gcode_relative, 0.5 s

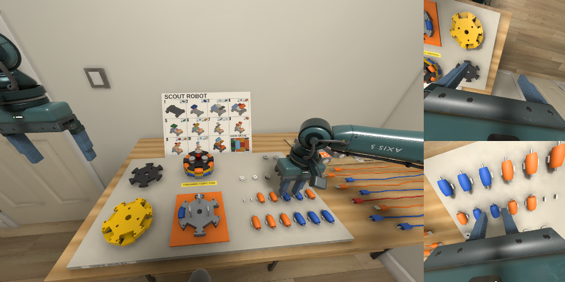R 394 -269 55, 0 0 -100, 0 100 0, 33. L 402 322 222, 0 0 -100, 0 100 0, 110. Base. Head -4 32. Camera 119 -6 426, 84 -6 -53, -7 -100 0

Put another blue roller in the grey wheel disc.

T1 G91 G1 X1.2 Y1.2 Z-15.7 A0.2 B-0.3 C0.3 S32.5
